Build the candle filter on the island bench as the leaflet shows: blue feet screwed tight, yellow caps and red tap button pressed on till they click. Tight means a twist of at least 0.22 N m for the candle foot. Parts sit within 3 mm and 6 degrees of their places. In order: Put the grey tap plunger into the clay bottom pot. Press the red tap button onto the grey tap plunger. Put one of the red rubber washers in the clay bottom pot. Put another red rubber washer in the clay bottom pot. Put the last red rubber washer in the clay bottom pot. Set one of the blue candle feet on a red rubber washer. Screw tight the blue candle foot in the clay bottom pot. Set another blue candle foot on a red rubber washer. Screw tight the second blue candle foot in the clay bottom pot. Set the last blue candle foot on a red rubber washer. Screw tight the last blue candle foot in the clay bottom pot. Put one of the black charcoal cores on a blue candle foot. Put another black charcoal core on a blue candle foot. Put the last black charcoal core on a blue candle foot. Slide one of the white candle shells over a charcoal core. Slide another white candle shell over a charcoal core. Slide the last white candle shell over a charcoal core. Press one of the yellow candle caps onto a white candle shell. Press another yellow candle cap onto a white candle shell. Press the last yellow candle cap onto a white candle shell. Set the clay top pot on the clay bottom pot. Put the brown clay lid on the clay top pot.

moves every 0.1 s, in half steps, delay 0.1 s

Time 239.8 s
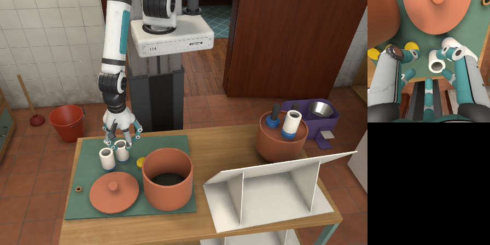C543 R435697438501600500453500588058t500463647i535489646m522530647r478530647l465488646e455552497

R423534498502516501500
R451528497499508502500
R480512500499504502500
hold
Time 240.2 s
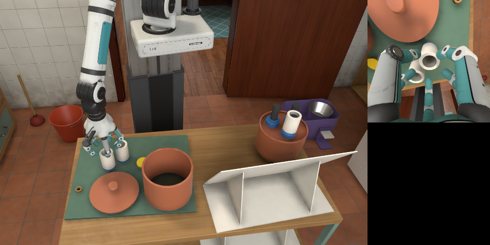C543 R426702437501600500459500591058t500463647i535489646m522530647r478530647l465488646e448558494

hold
hold
hold
R503498502
hold
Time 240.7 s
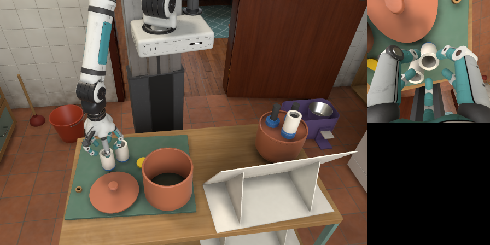C543 R427702437500600500459500591058t500463647i535489646m522530647r478530647l465488646e449557494

hold
hold
R499522504
R499542504
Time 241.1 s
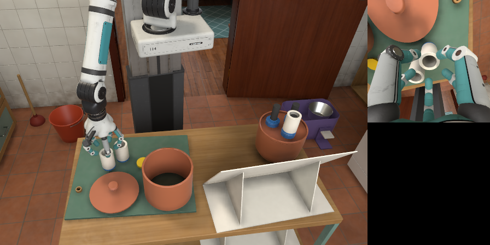C543 R427703437500600500459500591058t500463647i535489646m522530647r478530647l465488646e448558493

R499544504
R500530503
R500516503
hold
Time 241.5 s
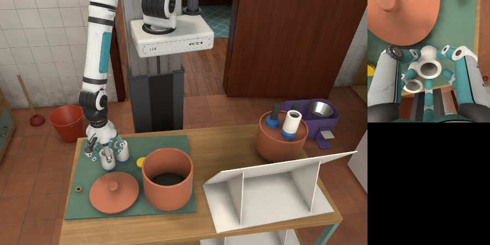C543 R427711438500600500459500591058t500463647i535489646m522530647r478530647l465488646e447563490

hold
hold
Rt500504500i497501501m497497500r502496500l502501501
Rt500506500i496501501m497495500r503495500l504502501
Rt500506500i495502500m497495500r503495500l504502500
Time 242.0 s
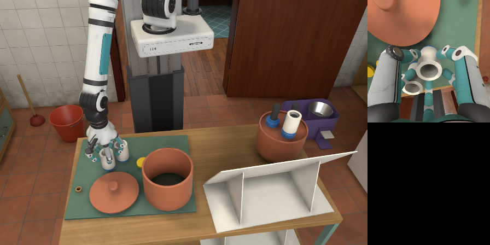C543 R427711438500600500459500591052t500466647i533489647m520528647r479528647l466489647e447563490

Rt500506500i494502500m497495500r504495500l506502500
Rt500506500i494502500m499499500r504495500l506502500
Rt500501499i499500499r504495499
Rt500508496i489503495m493491495r506492495l509503496
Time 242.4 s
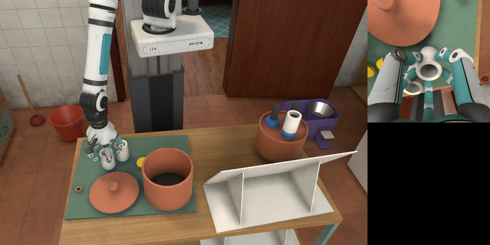C543 R427711438500600500459500591046t500469648i530490648m519526648r482525648l471491648e447563490

Rt500521489i471509484m482475484r517477484l527508485
R499492502t500533481i458514470m474464470r525466470l540513470
R499480502t500535477i455515464m473462465r527463465l543513465
R500468503i456515465r526463466l543512466
